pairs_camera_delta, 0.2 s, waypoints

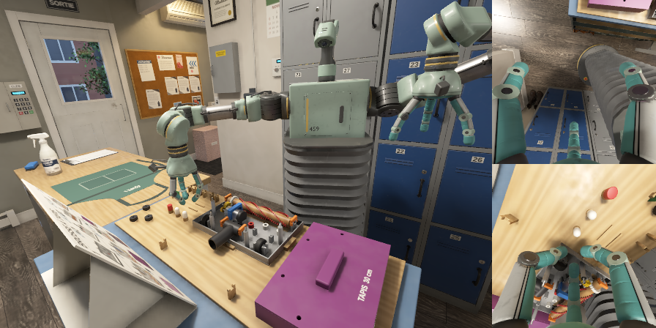R -193 112 751, 8 94 34, 51 -33 79, 25, tips 0 -20 146, 18 10 146, -18 11 147. L 460 -77 579, 7 94 34, -100 6 6, 142, tips 0 82 147, 71 -41 147, -71 -41 147. Base. Camera 445, -7 -94 -34

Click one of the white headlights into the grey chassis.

R: position x=-18 y=+22 z=+14 rotation rx=+0.6 ry=+7.5 rz=+3.2 thumb thumb_x=+0 thumb_y=+0 thumb_z=+0 index index_x=+0 index_y=+0 index_z=+0 middle middle_x=+0 middle_y=+0 middle_z=+0 | L: position x=+0 y=+0 z=+0 | base forward=+0 left=+0 turn_left=+0.0
